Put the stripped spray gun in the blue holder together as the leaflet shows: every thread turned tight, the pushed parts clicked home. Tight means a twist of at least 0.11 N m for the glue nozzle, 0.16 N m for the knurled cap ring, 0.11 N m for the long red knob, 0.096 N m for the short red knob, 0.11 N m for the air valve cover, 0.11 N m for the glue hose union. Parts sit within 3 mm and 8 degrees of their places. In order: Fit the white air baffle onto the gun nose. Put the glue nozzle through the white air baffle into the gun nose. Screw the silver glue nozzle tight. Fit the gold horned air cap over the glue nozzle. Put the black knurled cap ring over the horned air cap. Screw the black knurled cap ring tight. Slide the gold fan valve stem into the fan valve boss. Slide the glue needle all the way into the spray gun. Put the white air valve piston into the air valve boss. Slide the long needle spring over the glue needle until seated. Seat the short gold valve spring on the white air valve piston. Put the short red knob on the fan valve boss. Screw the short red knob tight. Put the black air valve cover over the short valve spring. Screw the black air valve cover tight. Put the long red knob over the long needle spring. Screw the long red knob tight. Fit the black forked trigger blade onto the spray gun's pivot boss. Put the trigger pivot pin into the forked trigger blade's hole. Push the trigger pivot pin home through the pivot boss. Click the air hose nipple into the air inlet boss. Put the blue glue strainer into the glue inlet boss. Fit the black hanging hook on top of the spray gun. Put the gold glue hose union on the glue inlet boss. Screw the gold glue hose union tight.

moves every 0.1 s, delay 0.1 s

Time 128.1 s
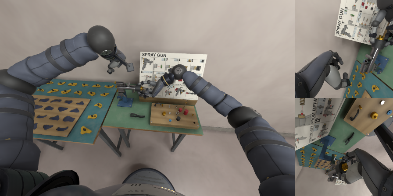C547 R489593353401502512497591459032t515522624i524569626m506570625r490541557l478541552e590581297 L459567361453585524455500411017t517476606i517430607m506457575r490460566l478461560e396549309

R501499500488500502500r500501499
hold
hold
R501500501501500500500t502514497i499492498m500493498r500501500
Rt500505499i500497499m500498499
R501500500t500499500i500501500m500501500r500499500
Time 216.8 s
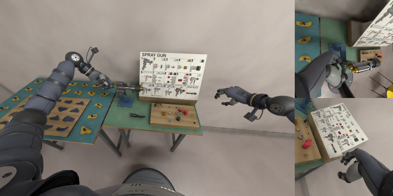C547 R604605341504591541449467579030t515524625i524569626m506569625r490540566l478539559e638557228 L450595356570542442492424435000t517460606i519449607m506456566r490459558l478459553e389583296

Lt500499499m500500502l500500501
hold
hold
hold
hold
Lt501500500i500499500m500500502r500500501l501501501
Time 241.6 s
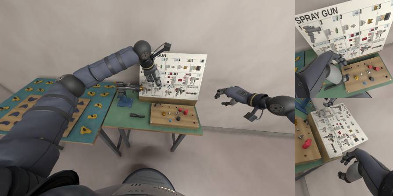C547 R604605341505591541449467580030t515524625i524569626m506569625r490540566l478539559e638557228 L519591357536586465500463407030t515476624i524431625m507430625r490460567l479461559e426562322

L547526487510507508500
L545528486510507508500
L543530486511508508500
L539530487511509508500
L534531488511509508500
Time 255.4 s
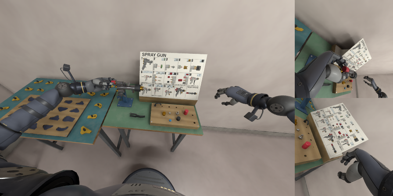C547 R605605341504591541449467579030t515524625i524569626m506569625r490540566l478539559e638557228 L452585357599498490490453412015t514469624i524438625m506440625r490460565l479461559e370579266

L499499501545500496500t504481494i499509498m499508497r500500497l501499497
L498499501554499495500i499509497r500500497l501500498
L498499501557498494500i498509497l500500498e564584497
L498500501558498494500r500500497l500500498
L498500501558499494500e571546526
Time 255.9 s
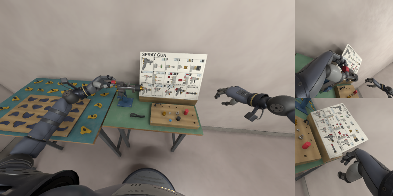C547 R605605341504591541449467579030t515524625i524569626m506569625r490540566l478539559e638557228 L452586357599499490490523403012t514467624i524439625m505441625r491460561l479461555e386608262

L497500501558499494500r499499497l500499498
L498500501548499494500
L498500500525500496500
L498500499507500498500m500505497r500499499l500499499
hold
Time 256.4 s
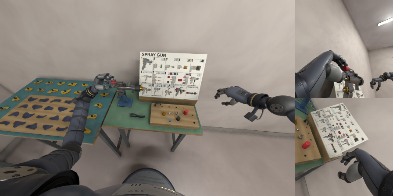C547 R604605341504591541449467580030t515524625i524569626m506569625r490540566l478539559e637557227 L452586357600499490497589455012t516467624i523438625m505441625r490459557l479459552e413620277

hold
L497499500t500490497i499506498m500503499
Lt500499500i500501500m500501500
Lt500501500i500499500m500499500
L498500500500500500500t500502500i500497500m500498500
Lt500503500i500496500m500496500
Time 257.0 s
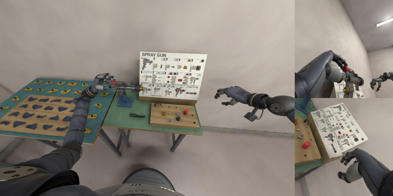C547 R604605341504591541449467580030t515524625i524569626m506569625r490540566l478539559e638557227 L452586357600498491497589455016t516469625i524437625m505440625r490459557l478459551e414620277

Lt500503500i500496500m500496500
Lt500503500i500499500m500496500r500501501l500501501
Lr500500503
Lr500500503l500501502
Lt500502500r500500503
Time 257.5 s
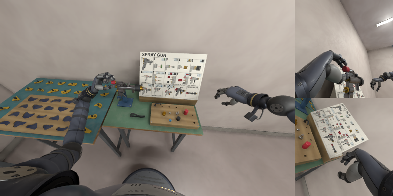C547 R604605341504591541449467579030t515524625i524569626m506569625r490540566l478539559e638557228 L451586357600498491497589455023t516472624i523434625m505434625r490459559l478460552e414620277

L500500500489500501500l500500502e489500490
L500500500467501503500
L499499498450501505500r500500501l501500502
L499498498443500505500m501499500r500500502l501501503e437471464
L500499499442500505500t499495500i500505500m501504500r500501505l501501505
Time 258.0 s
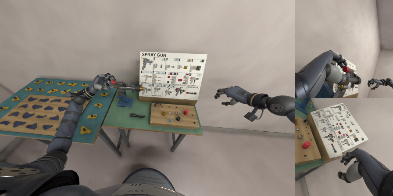C547 R604605341504591541449467579030t515524625i524569626m506569625r490540566l478539559e638557228 L451585357599499490491543410024t516473624i523434625m505434625r490459562l479460556e395615264

L501500500443501505500e428425492
L502499500444501505500t500495500i500505500m500504500r500500503
L500499500447500505500t500495500i500505500m500504500
L498500500459499504500t501500500i500500499m500504500
L498500500496499501500t501498500i500501500m501500500
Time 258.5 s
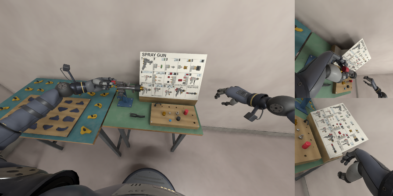C547 R605605341504591541449467580030t515524625i524569626m506569625r490540566l478539559e638557228 L452585357599498490490455411015t514469625i524439626m506439625r490460566l479461560e370582265

L500500500532500498500t502490497i499505498m500503498r500500499l500500499
L500500500549500496500t502483495i499508498m500505497r500500497l500500497
L498500501555499495500t501483494i498509497m499507497l501500497
L498501501557498494500t500482494i498510497m499508497r500500497e569581502
L498501501558498494500t500484495i498509497m500507497l501500498
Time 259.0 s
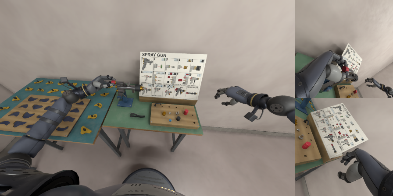C547 R605605341504591541449467579030t515524625i524569626m506569625r490540566l478539559e638557228 L452585357599499489490521403013t516467624i524439625m506440625r490460563l479461557e382602263

L498501501558499494500t500493498i500504499m500502499r500500499l499500500e567536531
L498501501555499494500t500501500i501500500m501499500r500500501l499500501
L498500501519500497500t500502500i500498500m500498500
L499500501473501502500t500503500i500497500m500497500e475495481
L498499499449502505500t499504500i499496500m500495500
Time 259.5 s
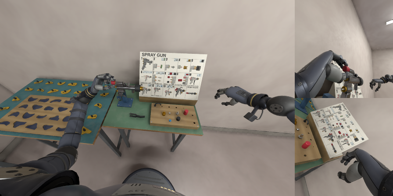C547 R604606341504591541449467580030t515524625i524569626m506569625r490540566l478539559e637557227 L451586357600498491495578437017t516470625i524437626m506438625r490460563l478461557e410621273

L499498498443501505500t499496500i499502500m500502501r500500503l501500502e432461470
L501498499442500505500t499494500i500502500m500505501
L502499500442501505500m500505500e432418498
L502500500445501505500t500497499i500503499m500502499
L500499500448500505500t502489496i499506498m500505497r500500498l500500499
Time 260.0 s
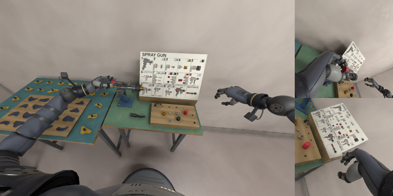C547 R605605341504591541449467579030t515524625i524569626m506569625r490540566l478539559e638557228 L452585357599498489489483402016t514469625i524437626m506439626r490460566l479461559e377595263

L498499501471499503500t503482493i498509497m499508496r500500497l500500497
L499500501511499499500t504478493i498510497m499509496
L499500501539500496500t505479493r500500497l501500497
L498500501552499495500r500500497
L498500501557498495500l501499498
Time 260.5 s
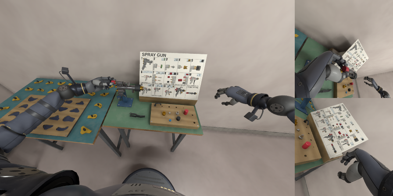C547 R605605341504591541449467579030t515524625i524569626m506569625r490540566l478539559e638557228 L452585357599499489489485402012t515467624i523439625m506440625r491460562l479461556e372586264

L498500501558498494500t502482494i499509497m500507497r500500497l500500498e570575506
L498500501558498494500t501487496i499507498m500505498r500500498
L498500501558498493500t500496499i500502499m500501499r500500501l500500501
L498500501547499494500t500501500i500499500m500499500e546512535
L498500500506500498500t500502500i500497500m500497500
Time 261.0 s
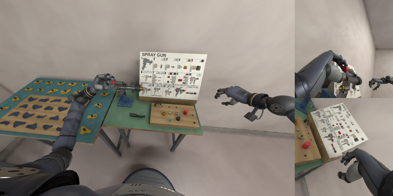C547 R604605341504591541449467580030t515524625i524569626m506569625r490540566l478539559e638557227 L452586357600499491495579439014t516468625i524438625m506440625r491460560l479460554e406620270

L498500500464501503500t500502499i500496500m500496500
L498500498446501505500t499503499i500495500m500495500e442475465
L499499498443500505500t499499500i500505500m501504500r499500505l500501504
L500500500442500505500t499500500i500505500m501504500e428431487
L502500501443501505500i500506500
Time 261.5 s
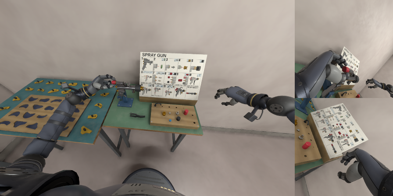C547 R605605341504591541449467579030t515524625i524569626m506569625r490540566l478539559e638557228 L452586357599499490490519402019t515471624i524437626m506438625r490460564l479461557e389610263

L501500500446501505500t500501500i500504500m500499500
L498499500451500505500t501492499i499504499m500503499r500499499
L497500499483499502500t502484496i499507497m499507497r500500497l500500498
L499500500522499498500t502480494i498509496m499510496l501500497
L500501500544500496500r500500497
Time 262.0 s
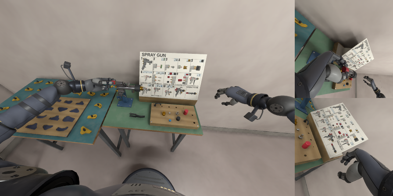C547 R604605341504591541449467579030t515524625i524569626m506569625r490540566l478539559e637557228 L452585357599498490490456411013t516468624i524441625m506439625r490460564l479461558e368577267

L498501500553499495500t500482494i498509497m500510496r500500497l501499497
L498501500557498495500r500500497e561584495
L498502501558497494500i498510497r500500497l500500498e571570509
L498502501559498494500t499490497i499505498m500506498r500500499
L498502501559499494500t500499500i500501500m500501500r500500501l500500501e563527538
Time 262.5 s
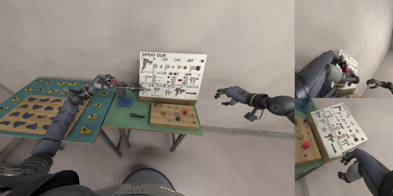C547 R604605341504591541449467579030t515524625i524569626m506569625r490540566l478539559e637557228 L452585357599499490492553415012t517468624i524441625m506440625r490460560l479461554e393613264

L498502501537499495500t500501500i500499500m500499500
L498502501491499499500t500502500i500498500m500497500
L498500500456500503500t499503499i500497499m500496499r500500501e458487468
L498499498445501505500i500497499
L499499499443501505500t498500500i499500500m500505500r500500505l500501504e429446478
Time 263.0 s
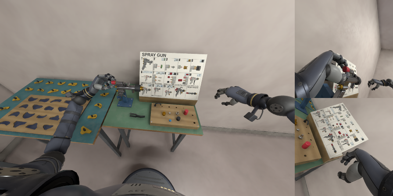C547 R605605341504591541449467579030t515524625i524569626m506569625r490540566l478539559e638557228 L452586357599499490491544410020t517472624i524437625m506436625r490460562l479460555e394614265

L500500500442500505500t498501500i499499500m500504500
L501500501444500505500i500499500m500505500
L500499500447500505500t500497500i500501500m500501499
L498499500459500504500t501489498i500505499m500504498r500499498l501499499
L498499500495499501500t501483496i499509498m499507497r500500497l501499497
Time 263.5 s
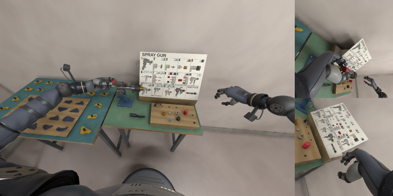C547 R604605341504591541449467580030t515524625i524569626m506569625r490540566l478539559e638557228 L452585357599498490490455411018t515471624i524437625m506439625r490460566l478461559e370581266

L500500500530499497500t501483495i499508498m499509496r500500497
L499501500547500496500m500509496r500500497l501500497
L498501501553499495500t501484495i499507498m500510496r500500497e545580490
L498501501555498494500i499508497r500500497l500500498
L498501501557498494500r500500497l500500498
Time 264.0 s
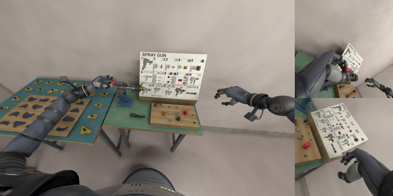C547 R604605341504591541449467579030t515524625i524569626m506569625r490540566l478539559e638557228 L452585357599499490490518402013t517468624i524440625m506441625r490460562l479461555e379599263

L498501501558499494500t499483494l500500498e568544528
L498501501557499494500m500509496r500499497l500499498
L499501501543499495500
L499501501520500497500
Lt498484494r499499499l500499499
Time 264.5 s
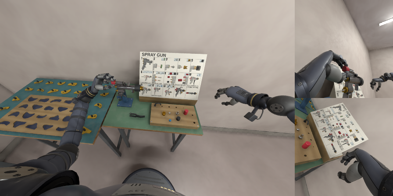C547 R604605341504591541449467580030t515524625i524569626m506569625r490540566l478539559e637557227 L452586357600498491497589454012t517467624i524439625m506441625r490459558l479460552e411620276

L498500500
Lt498485495
Lt499493498i499504499m500504498
Lt501500500i500499500m500499500r501500500l500501500
Lt500501500i500498500m500498500
Lt500502500i500497500m500497500
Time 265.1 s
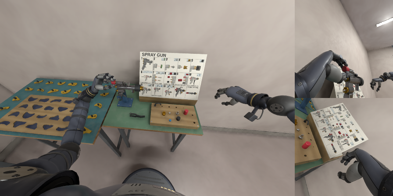C547 R604605341504591541449467579030t515524625i524569626m506569625r490540566l478539559e638557228 L452586357600498491497590455015t518468624i524438625m506439626r490459557l478459552e412620277

Lt500503500i500497500m500497500e503500501
Lt500503500
Lt499502500m500496500r500501502l501500502
Li500499500r499500504l500500503
L500499500485500502500t498501500r499501503l500501503e494504488
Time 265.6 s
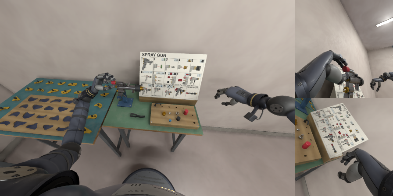C547 R604605341504591541449467580030t515524625i524569626m506569625r490540566l478539559e638557228 L451586357600498490497589455023t517472624i524435625m507434626r491459559l478460553e413620277

L500499500462501504500i499499500r499499504l500501505
L499499499447501505500r500500504
L499499498443500505500m500502500r500501505l501500504e436469466
L500499499443500505500t499496501i500503501m500506500r500501503
L501500500442501505500e428424494
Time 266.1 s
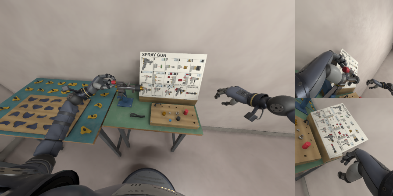C547 R605605341504591541449467579030t515524625i524569626m506569625r490540566l478539559e638557228 L452585357599499490490519402022t515472624i523434625m507435626r490460565l479461559e387608263

L502500500444501505500t500495500i500505500m500506499
L500500500446500505500t500494500i500507500m500506500
L498499500466499504500t501499500i500506500m500501500
L498499500507499500500t501495499i500502500m500502499
L500500500539500497500t502485495i499504497m499507496r500500498l500500499
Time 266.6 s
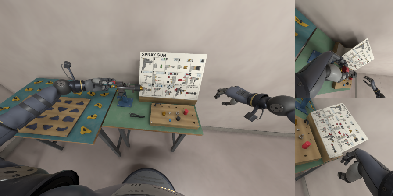C547 R604605341504591541449467580030t515524625i524569626m506569625r490540566l478539559e637557227 L451585357600498490491452413015t514470625i524440626m507438627r490460566l479461559e369579266

L499500500552499495500t503477492i498509496m499512495r500500497l500500497
L498500501556498494500t502475490i498511495m499513494
L498501501557498494500i498512496r500500497l501499497e572571508
L498501501558498495500t501483494i498508497m500509496l501500499
L498501502558499495500t500495499i499502500m500502499r500500501l500500501
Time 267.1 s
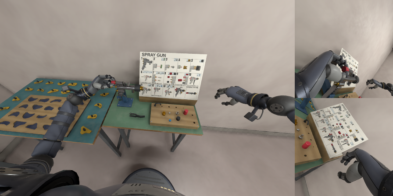C547 R604605341504591541449467579030t515524625i524569626m506569625r490540566l478539559e637557228 L451585357600499490492548412012t516467624i524440625m506440626r490460562l479460556e393614264

L498501502547500495500t499501500i500499500m500499500e543509537
L498500501505500499500t499502500i500498500m500497500
L498499501464501503500t498503500i500497500m500496500
L499499499446502505500t498503500i500496500m500494500e442477466
L500498498443501505500t499498500i500501500m501506500r500500503l501501502
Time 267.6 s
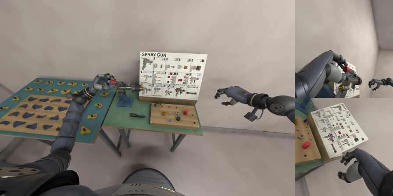C547 R604605341504591541449467579030t515524625i524569626m506569625r490540566l478539559e638557227 L451585357600499490493559419019t516471625i524436626m506436626r490460563l478460557e405620269

L501499499442501505500i500502500m501506500
L502499501442501505500i500501500e433415501
L502500500444501505500t500493498i499503499m499503498
L499500500452500505500t502483495i499507498m499507496r500499498l500499498
L498499500486499502500t503475491i498511496m499511494r500500497l500500497
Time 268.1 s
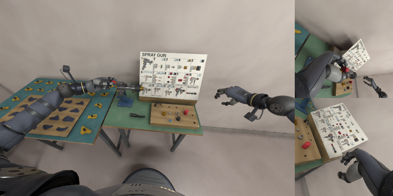C547 R605605341504591541449467579030t515524625i524569626m506569625r490540566l478539559e638557228 L452585357599497490490451413014t514468625i523439625m506440625r490460566l479461559e370579267

L499499501526499498500t504475490i498510496r500500497l501500497
L499500501548499496500i498510497m499512495r500500497l501499497
L497500501555498495500t503476491r500500497l501499498
L497500502557498494500i499511496r500500497l500500498
L498500502558499494500t501478492i499511496m500511495l500500498e574562516
